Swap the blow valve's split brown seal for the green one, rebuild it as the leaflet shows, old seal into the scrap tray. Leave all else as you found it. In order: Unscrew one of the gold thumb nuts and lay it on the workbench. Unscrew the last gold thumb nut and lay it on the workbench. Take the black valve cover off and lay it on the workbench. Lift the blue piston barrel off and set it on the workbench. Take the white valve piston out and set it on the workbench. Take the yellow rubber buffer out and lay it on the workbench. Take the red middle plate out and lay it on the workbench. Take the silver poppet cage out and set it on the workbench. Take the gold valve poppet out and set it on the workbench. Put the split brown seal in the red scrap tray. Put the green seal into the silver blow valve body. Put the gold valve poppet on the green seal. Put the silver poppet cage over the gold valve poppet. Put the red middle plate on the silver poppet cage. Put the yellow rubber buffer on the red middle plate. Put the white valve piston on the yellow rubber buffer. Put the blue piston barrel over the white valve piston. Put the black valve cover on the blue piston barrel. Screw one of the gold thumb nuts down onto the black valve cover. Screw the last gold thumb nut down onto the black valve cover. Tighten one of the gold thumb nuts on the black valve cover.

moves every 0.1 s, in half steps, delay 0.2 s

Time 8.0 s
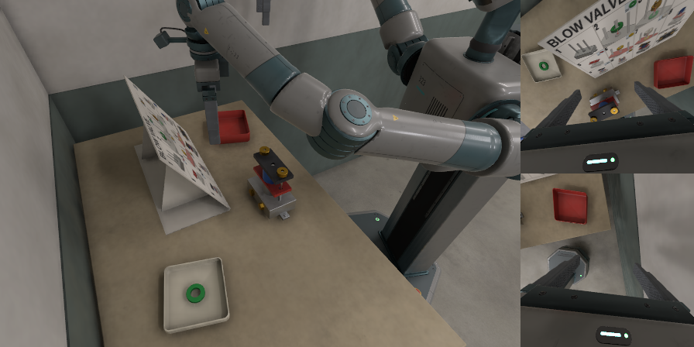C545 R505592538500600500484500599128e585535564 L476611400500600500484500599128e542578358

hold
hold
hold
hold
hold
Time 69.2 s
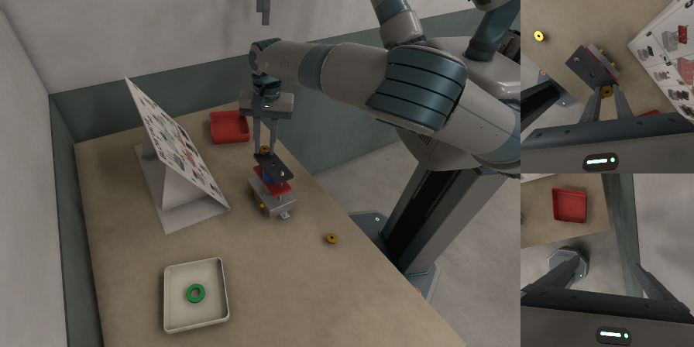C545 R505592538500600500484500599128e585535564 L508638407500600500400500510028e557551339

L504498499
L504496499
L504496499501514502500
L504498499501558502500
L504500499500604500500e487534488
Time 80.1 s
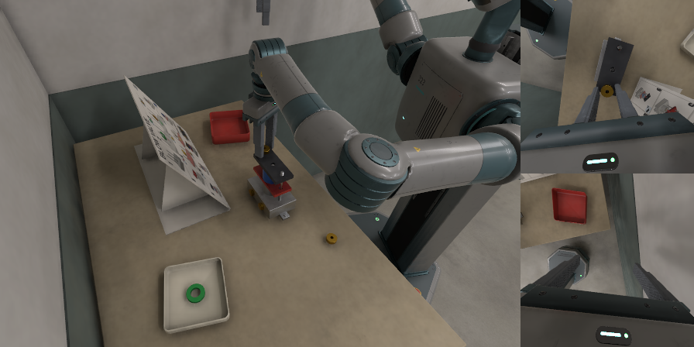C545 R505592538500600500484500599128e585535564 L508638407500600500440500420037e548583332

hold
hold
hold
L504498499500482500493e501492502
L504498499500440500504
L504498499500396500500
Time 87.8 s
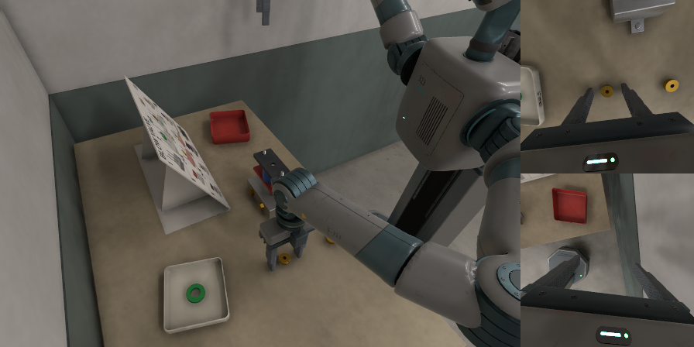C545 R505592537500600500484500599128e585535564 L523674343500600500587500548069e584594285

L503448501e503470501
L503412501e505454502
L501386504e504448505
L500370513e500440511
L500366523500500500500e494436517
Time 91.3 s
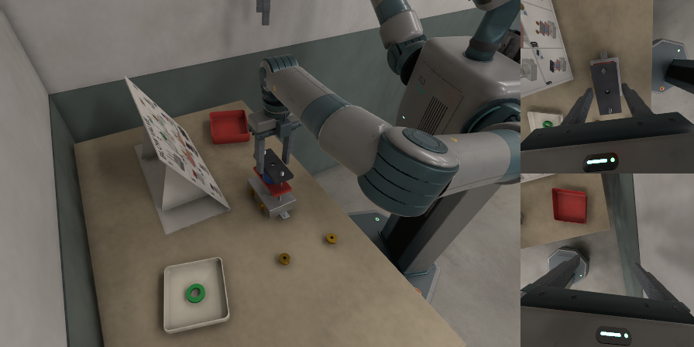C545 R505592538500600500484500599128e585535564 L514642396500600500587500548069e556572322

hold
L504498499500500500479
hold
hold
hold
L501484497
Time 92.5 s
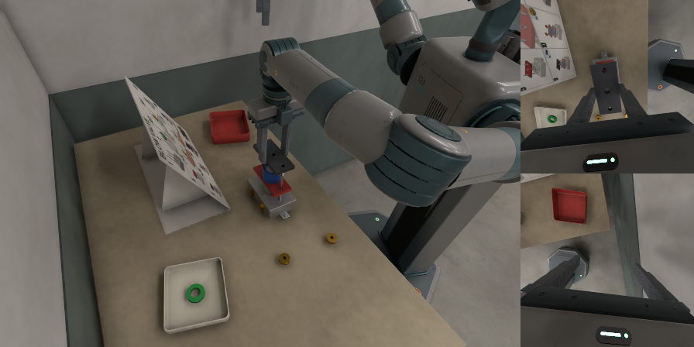C545 R505592538500600500484500599128e585535564 L515629396500600500587500548056e558564322

L564458391e571490405
L573482379e579504396
L575498374e584514394
L575508374e589526395
L573516375e592532398
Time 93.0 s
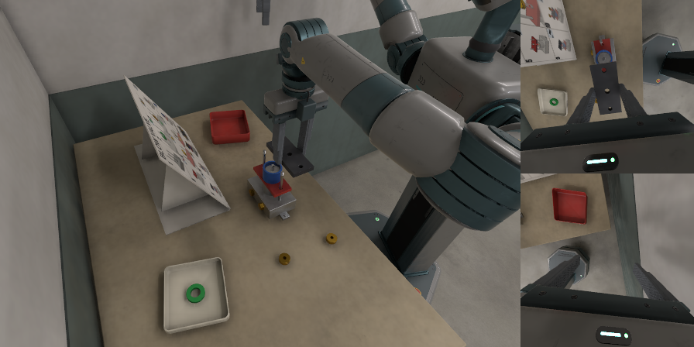C545 R505592537500600500484500599128e585535564 L526620376500600500587500548056e572562305

L574522377e594540403
L574532377e599548406
L571542380e600552414
L568554385e602558419
L565568393e599566427
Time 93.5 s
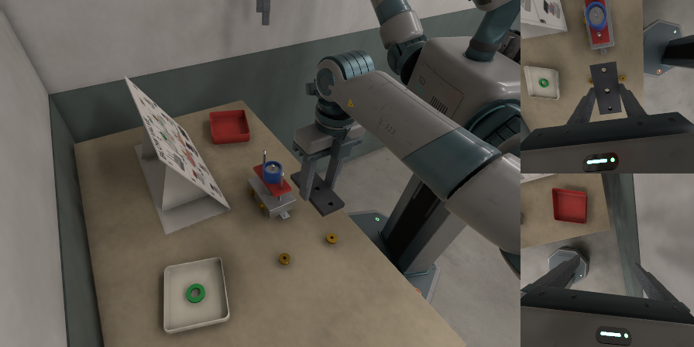C545 R505592537500600500484500599128e585535564 L539625352500600500587500548056e592569286

L559584401e594566437
L552600415
L543612431
L534624447
L523632464
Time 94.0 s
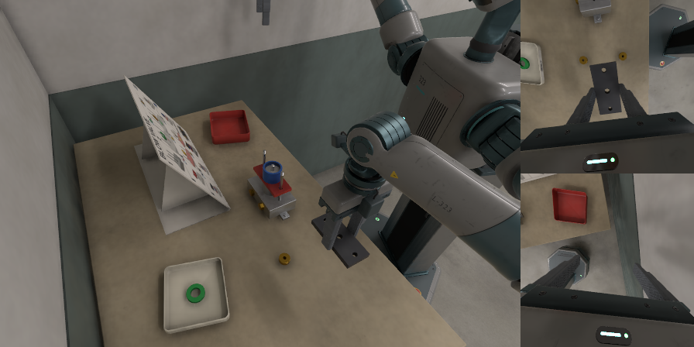C545 R505592537500600500484500599128e585535564 L550642334500600500587500548056e610582273

L516632479
L509626490e509548490
L508608497e500536496
L504584499
L504556500
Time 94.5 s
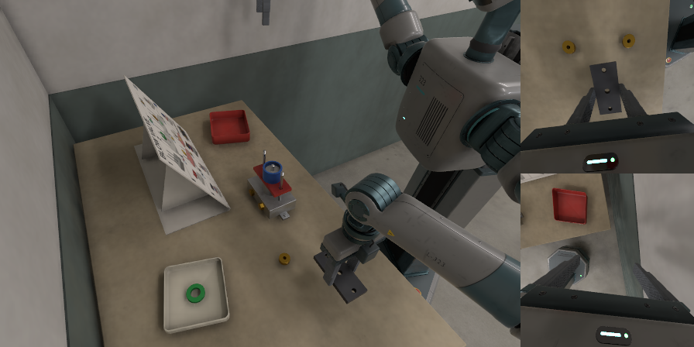C545 R505592537500600500484500599128e585535564 L553667329501600500587500548056e614593270

hold
hold
hold
hold
L500498500
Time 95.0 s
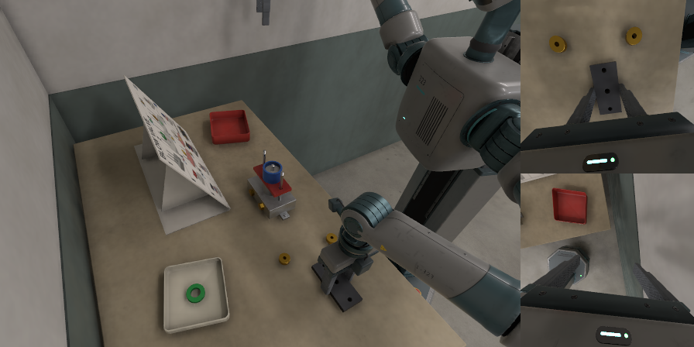C545 R505592537500600500484500599128e585535564 L553675329500600500587500549056e614596270

hold
L500500500500500500514
L502498499500500500512
hold
hold
L503482501
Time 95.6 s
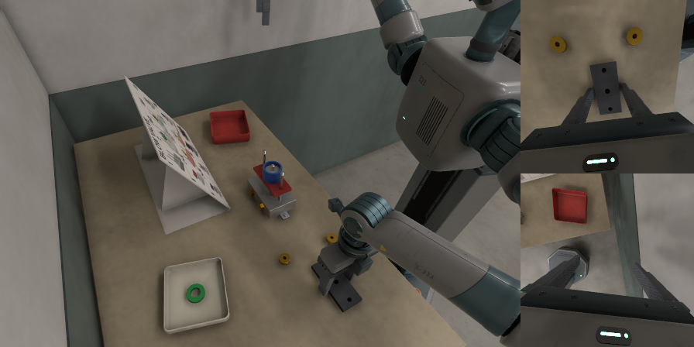C545 R505592537500600500484500599128e585535564 L553675329500600500587500548068e614596270

L503454501
L501418502
L500386504
L492370518e483448511
L480366539e457436522
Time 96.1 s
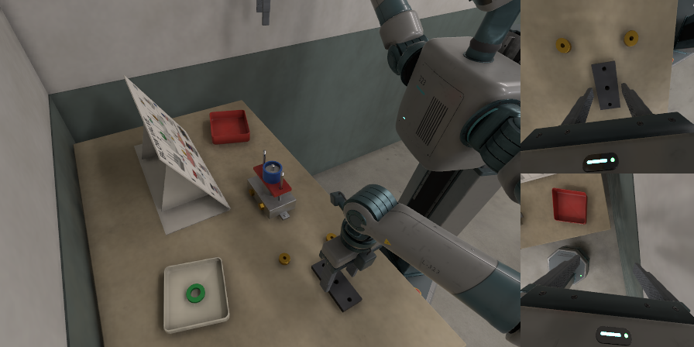C545 R505592537500600500484500599128e585535564 L553665329500600500587500549068e615593270

L466376564500500500500e428430537
L454392588e405430550
L443412604e389434563
L437432617e380440574
L433448623e378446584
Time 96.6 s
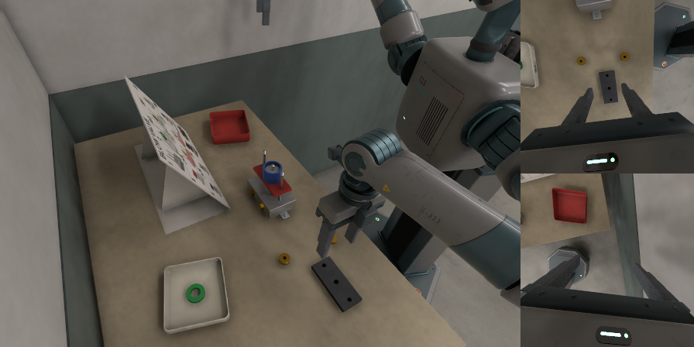C545 R505592537500600500484500599128e585535564 L546642341500600500587500549068e602580277

L430462628e378454592
L429470631e383460599
L427478632
L427484632
L427490632
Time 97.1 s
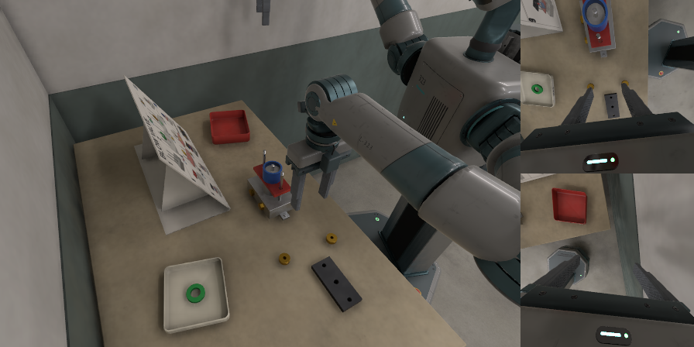C545 R505592537500600500484500599128e585535564 L532634365500600500587500549068e579570295

L429498631e403488619
L428510629e410494621
L440534610
L459566575
L480584539
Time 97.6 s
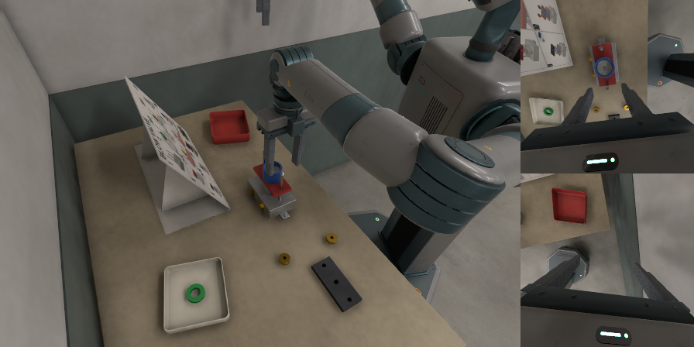C545 R505592538500600500484500599128e585535564 L517635391501600499587500549068e560568317

L492582514
L499560503
L502534499
hold
hold
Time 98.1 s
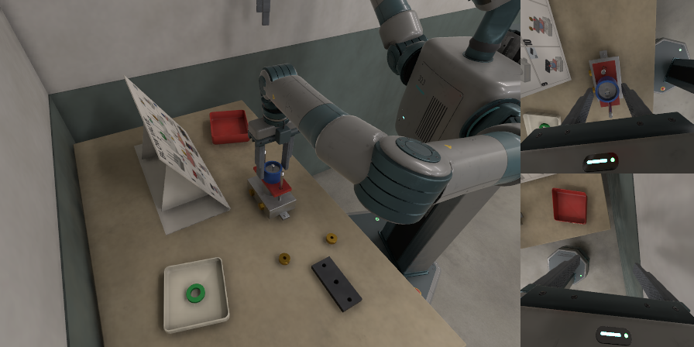C545 R505592537500600500484500599128e585535564 L514648396500600500587500549068e555576321

hold
hold
L501498497500500500480
hold
hold
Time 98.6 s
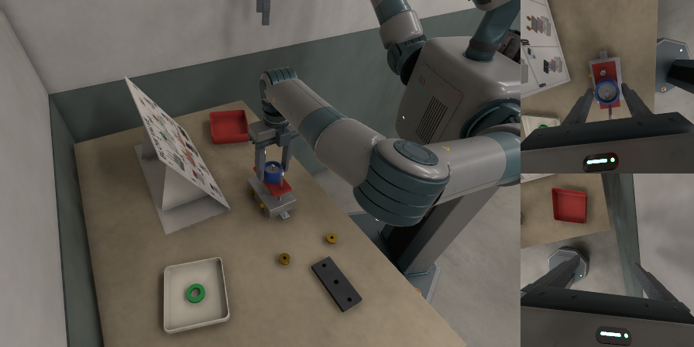C545 R505592538500600500484500599128e585535564 L514649396500600500587500549053e555576321

hold
L504494499500500500493
L504470499500500500504
L504440499e507468506
L502402499e514446508
L502378495e518434508
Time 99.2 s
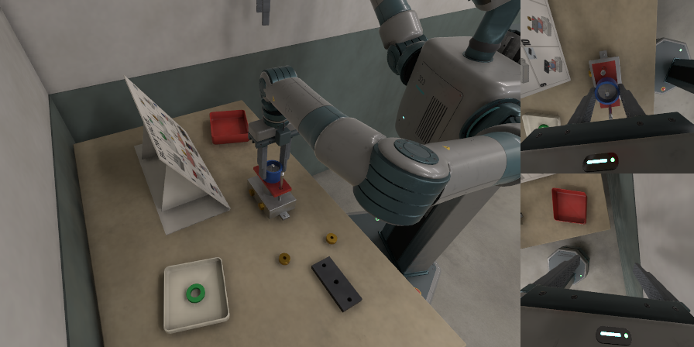C545 R504592538500600500484500599128e585535564 L514646396500600500587500549053e555574321

L501372478e523438500
L498382454e530448484
L495416417e538472458
L490450386e545494436
L489480366e547514425
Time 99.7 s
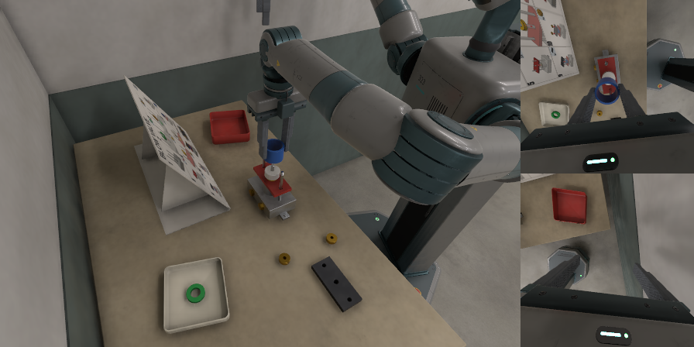C545 R505592538500600500484500599128e585535564 L514624391500600500587500549053e561563319

L487498356e550522422
L486510354
L486520354
L488532357
L488546359
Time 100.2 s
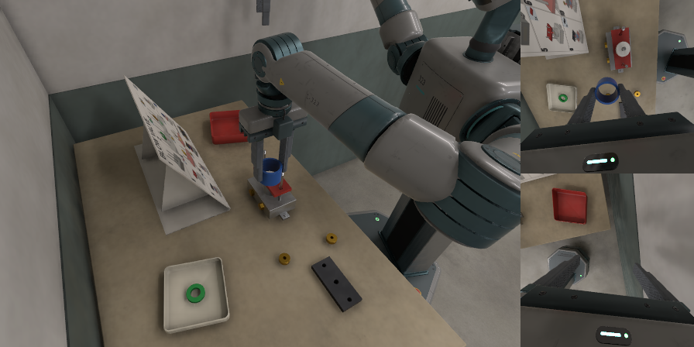C545 R505592538500600500484500599128e585535564 L511623364500600500587500548053e571567304

L490564369e542548442
L490580380e535550451
L492600398e529556457
L493614417e523562464
L495628440e515568471
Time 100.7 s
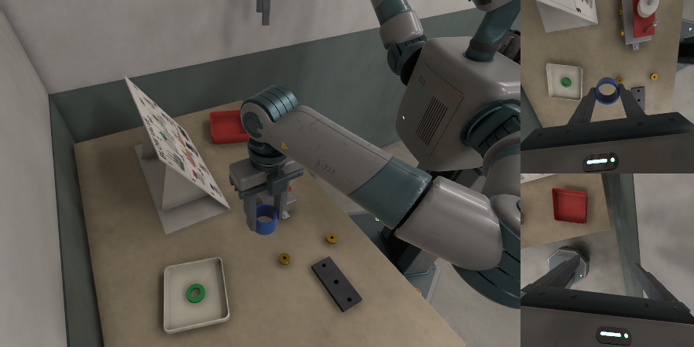C545 R505592537500600500484500599128e585535564 L508636339500600500587499548053e579577292

L498634460e506566481
L501632478e501564487
L502624489e497560492
L501600497e495546498
L502576499
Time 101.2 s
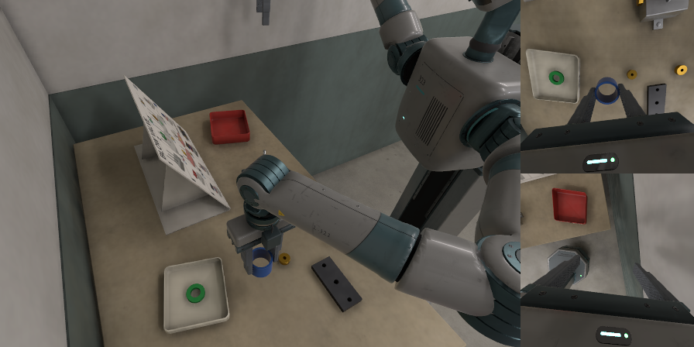C545 R505592537500600500484500599128e585535564 L507661331500600500587500548053e581589288

L502544499
hold
L502506499
hold
hold
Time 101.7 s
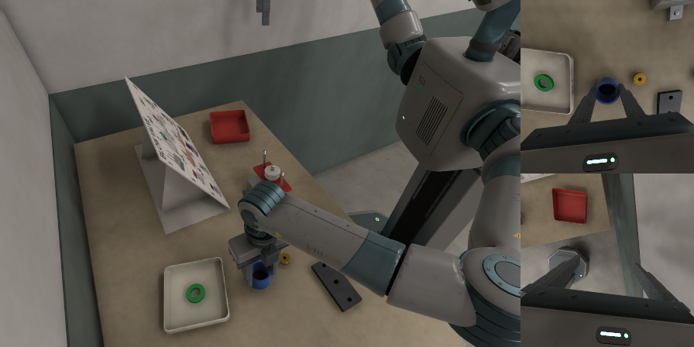C545 R505592537500600500484500599128e585535564 L507671331500600500587500549053e580593288

hold
hold
L503498501
hold
hold
L503498501500500500514
L503496501500500500510
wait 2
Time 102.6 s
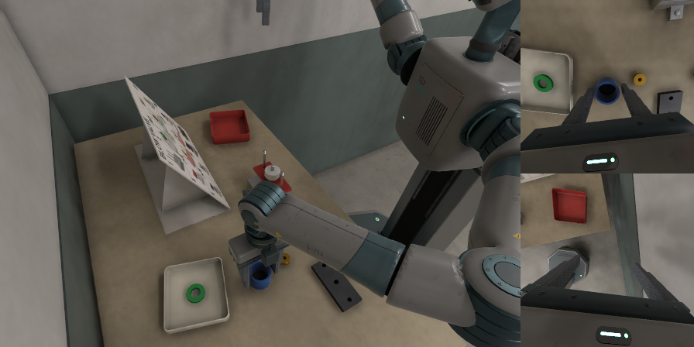C545 R505592537500600500484500599128e585535564 L507671331500600500587500549063e580593288

L502484499
L502458499
L501424502
L502392506
L503372514e498442511
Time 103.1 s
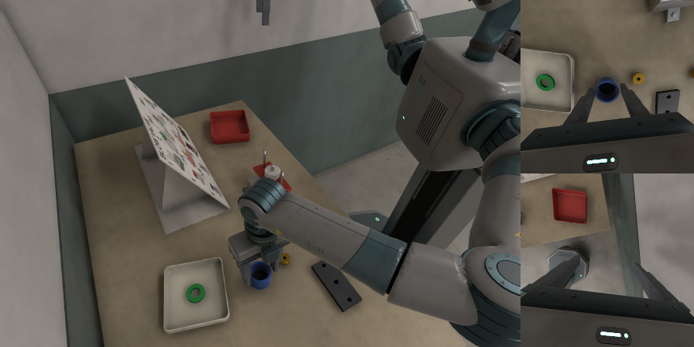C545 R505592537500600500484500599128e585535564 L507667331500600500587500549063e581591288

L507364525e494436517
L508366544500500500500e489436523
L510374562e480436533
L512388583e469440543
L513402600e463444550
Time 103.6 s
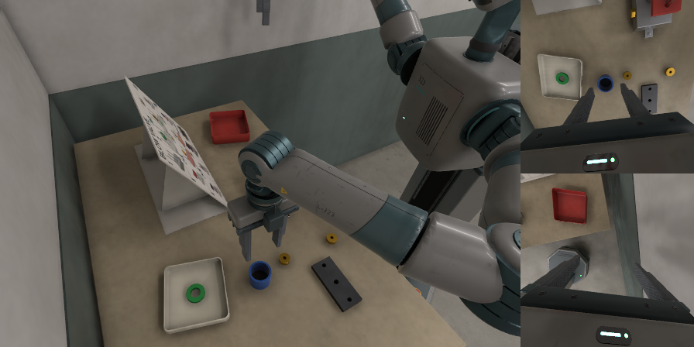C545 R505592537500600500484500599128e585535564 L508642337500600500587500549063e580580291

L515418616e459448556
L519436625e453454562
L520452633e450460567
L519464638e448466573
L518476641e446470578
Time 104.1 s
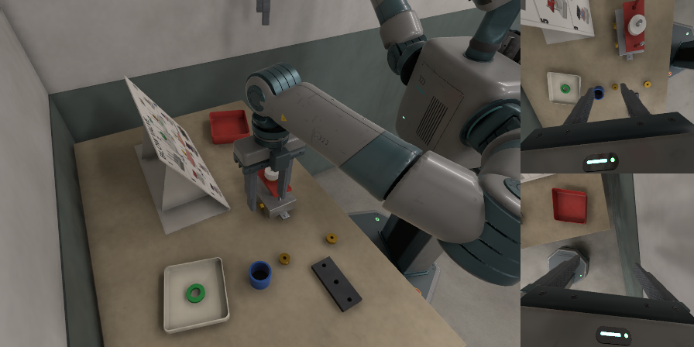C545 R505592538500600500484500599128e585535564 L510626359500600500587500549063e572569301

L519486642e445474582
L518496641e445480587
L519510638e447490586
L516540613e452508571
L513578576
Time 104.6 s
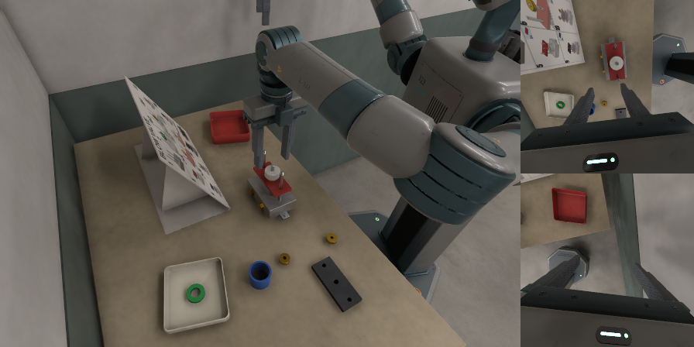C545 R505592538500600500484500599128e585535564 L513624386500600499587500549063e562564317

L508608538
L505620513
L503608503
L502586499e488544496
L504556500e492530496
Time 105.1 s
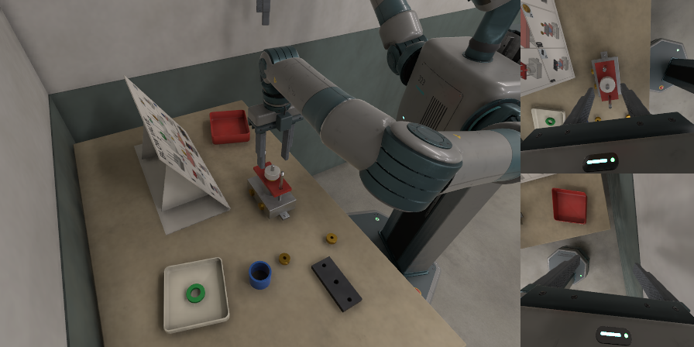C545 R504592537500600500484500599128e585535564 L514642396500600499587500549063e556572322

L504532499
hold
hold
hold
L502498499
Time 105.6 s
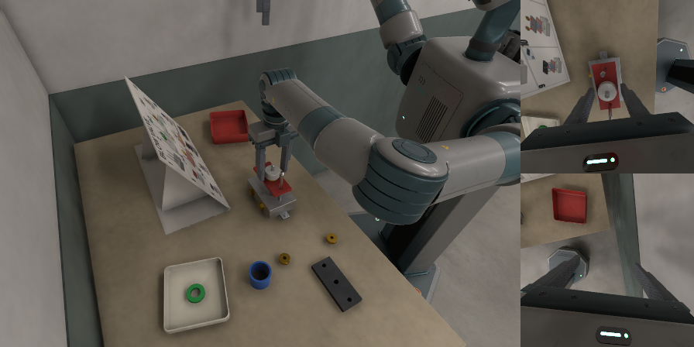C545 R505592538500600500484500599128e585535564 L514650396500600500587500549063e555576321

hold
L502498499500500500474
hold
hold
hold
L504482499
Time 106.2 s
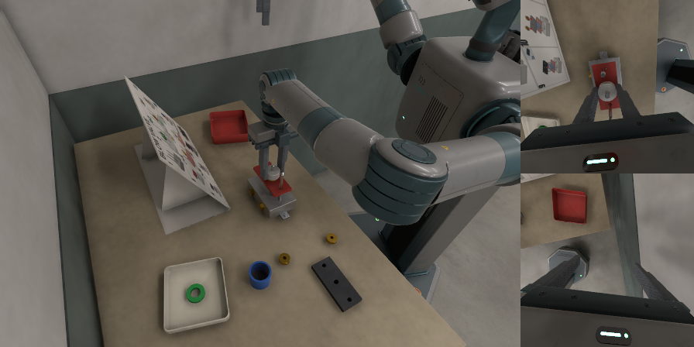C545 R505592538500600500484500599128e585535564 L514650396500600500587500549042e555576321

L504452499500500500494
L504414499
L503380497e516438509
L513376478
L533394445
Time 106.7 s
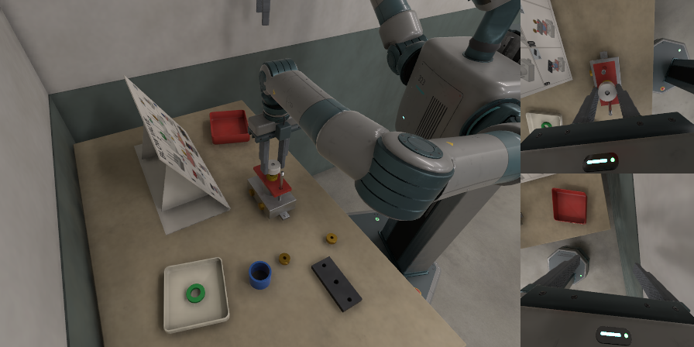C545 R504592538500600500484500599128e585535564 L514640396500600500587500549042e556571322

L551428408
L565462382e577494397
L573492368e584510388
L574516366e590524386
L572540373e588538393
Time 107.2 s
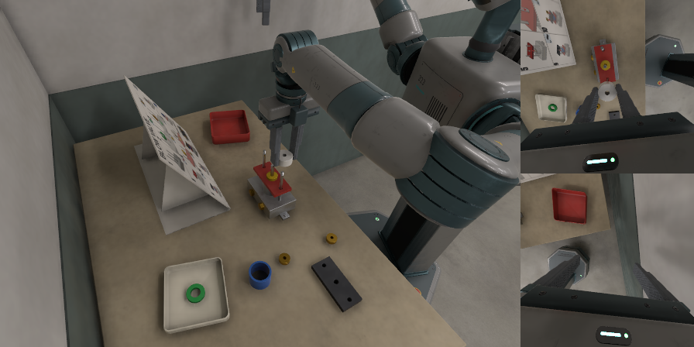C545 R505592537500600500484500599128e585535564 L523626380499600500587500548042e568565308

L567564381
L560590397
L549612414
L538630435
L528640455500500500500e528574462
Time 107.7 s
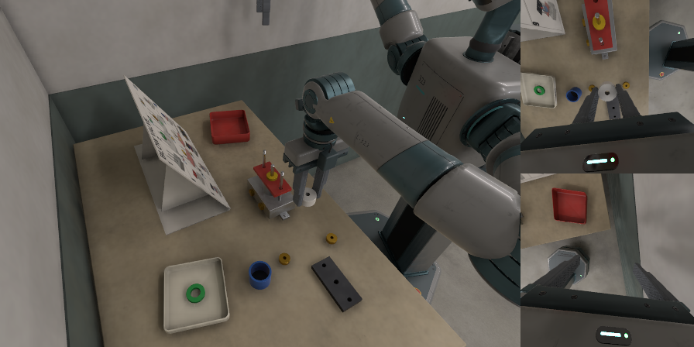C545 R505592538500600500484500599128e585535564 L534637360500600500587500548042e582572291

L517642472
L510638486
L506622493
L504596499
L504564499
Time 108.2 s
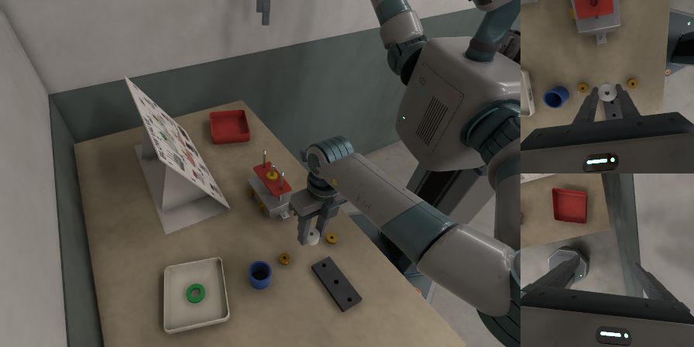C545 R505592537500600500484500599128e585535564 L538666352500600500587500549042e587589283

L503536501
hold
hold
L502500499
hold
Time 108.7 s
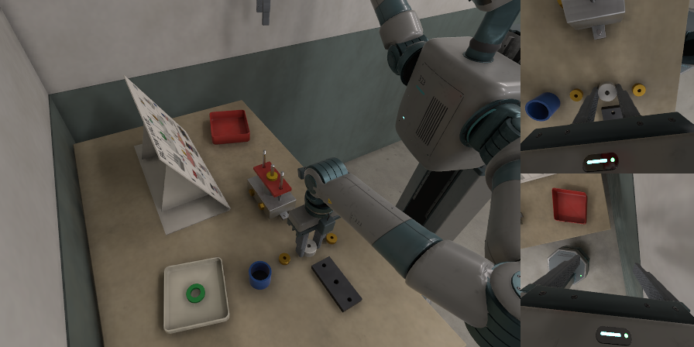C545 R505592537500600500484500599128e585535564 L538675352500600500587500549042e587594283

hold
L502500499500500500514
L502498499500500500510
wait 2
L502482499
L502458499
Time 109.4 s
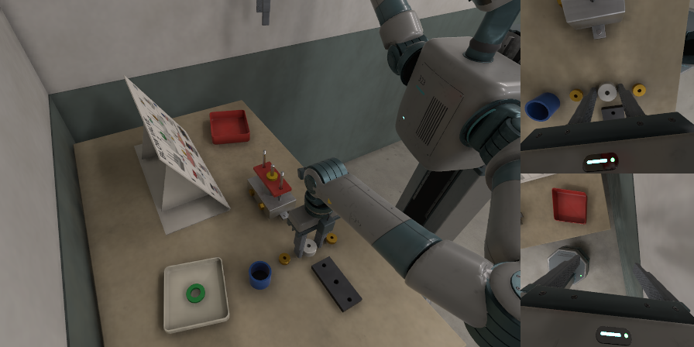C545 R505592537500600500484500599128e585535564 L538675352500600500587500549052e587594283

L502424499e506458500
L503392501e509442501
L500370506e505434507
L497360514e499430513
L488360526e483430528
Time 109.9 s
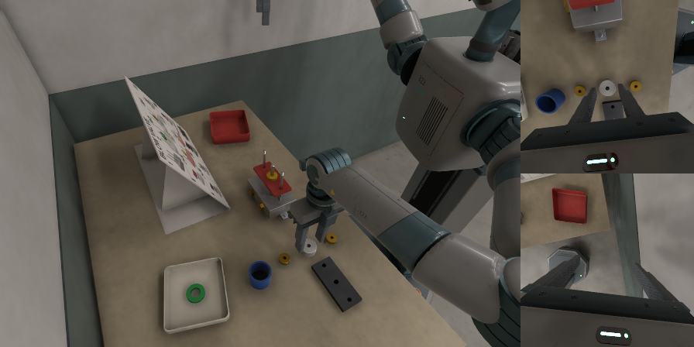C545 R505592537500600500484500599128e585535564 L538663352500600500587500549052e588586283

L480364539e470428539
L470376558e454430553
L460390577e438432570
L452410595e425440585
L444430608e418448596
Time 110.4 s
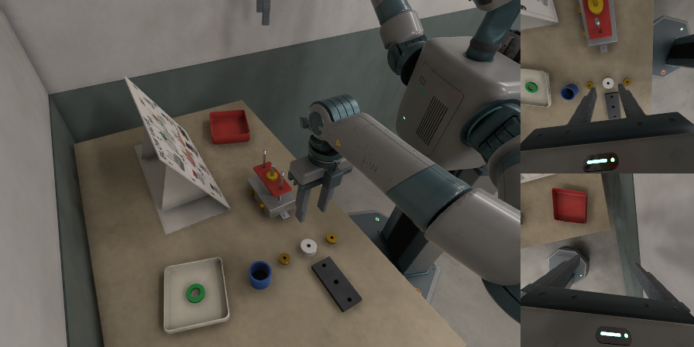C545 R505592537500600500484500599128e585535564 L535637359500600500587500549052e583572291

L439452618
L437470624
L435490624
L436510622e420498611
L448542600e433514591
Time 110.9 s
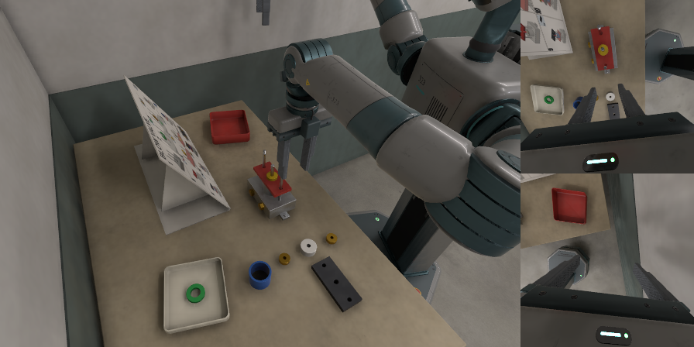C545 R505592538500600500484500599128e585535564 L523626380501600499587500549052e566564311

L467580566e450538555
L485610533e465556521
L497622510e475564503
L501610502
L502588499
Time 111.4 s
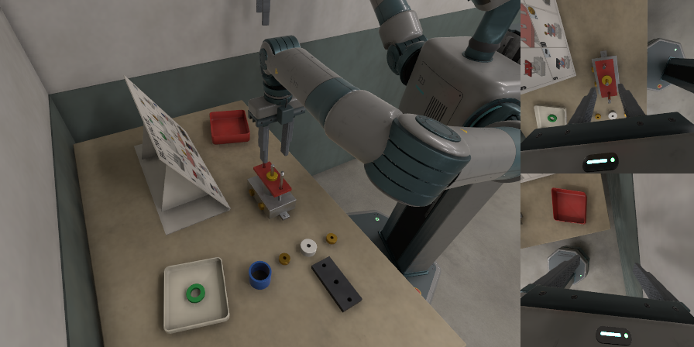C545 R504592538500600500484500599128e585535564 L514638396501600499587500549052e556571322

L502558499
L504532499
hold
hold
hold
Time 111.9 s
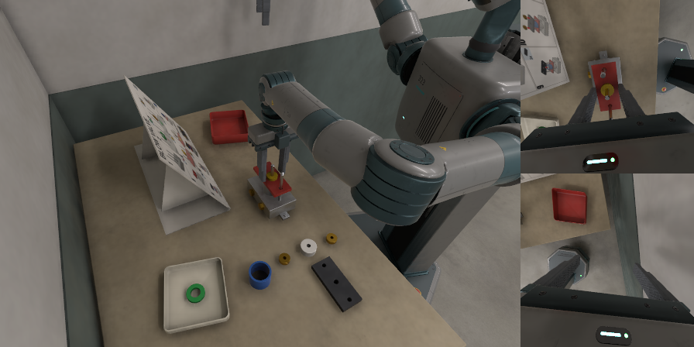C545 R505592538500600500484500599128e585535564 L514652396500600500587500548052e554577321

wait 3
L501498497
hold
hold
L503500497500500500475
hold
hold
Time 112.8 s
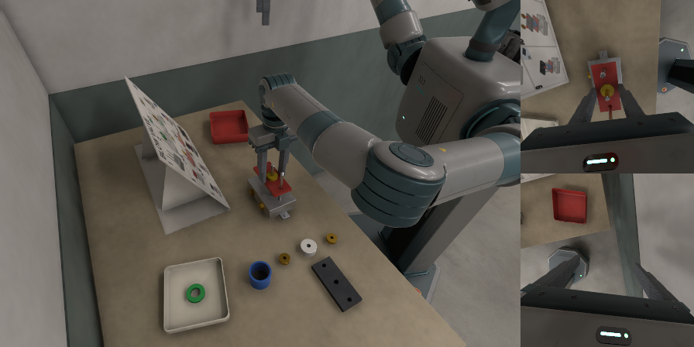C545 R505592538500600500484500599128e585535564 L514652396500600500587500549046e554577321

hold
L502484499500500500495
L502458499
L502424499
L504394499
L508378488e522436501
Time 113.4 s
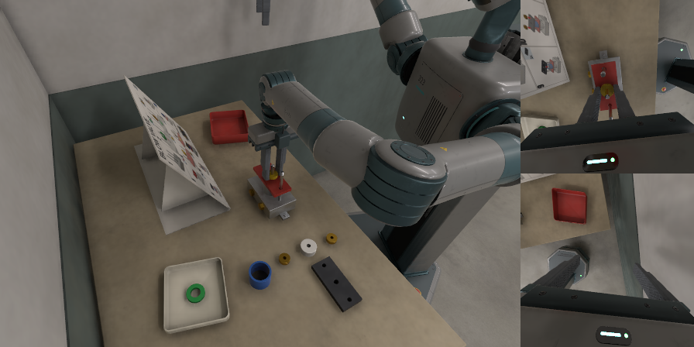C545 R504592538500600500484500599128e585535564 L514648396500600500587500549031e555575322

L518380474
L534400447
L550436417
L562476398
L566516390e569520400
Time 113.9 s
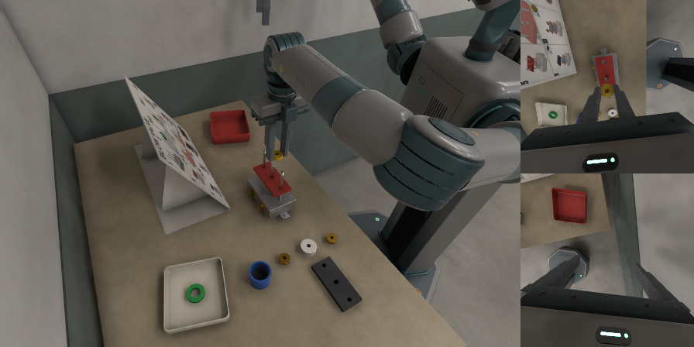C545 R505592538500600500484500599128e585535564 L518627390500600500587500549031e562565316

L561552400e562534409
L551584419
L540608440
L527626458
L517634472
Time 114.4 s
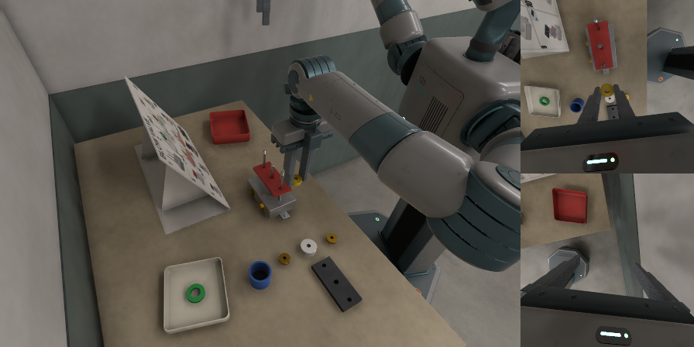C545 R505592537500600500484500599128e585535564 L529637372500600500587500548031e573571299

L513638482e497574480
L509632490e493570488
L507624495e491568493
L504606499501500502500e490558497
L504582499
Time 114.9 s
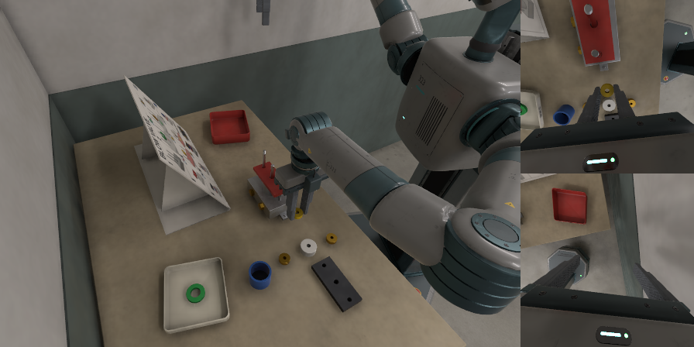C545 R505592537500600500484500599128e585535564 L531661368501600500587500549031e573583296

L502554499
L502530499
hold
hold
hold
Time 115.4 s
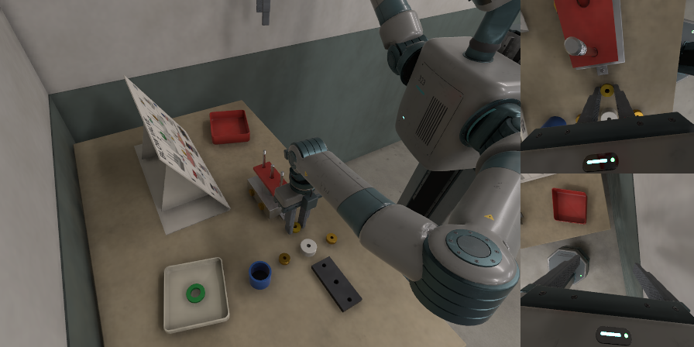C545 R505592538500600500484500599128e585535564 L531675368500600500587500549031e572591295

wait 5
L502500499500500500539
hold
hold
L502498499
L502482499
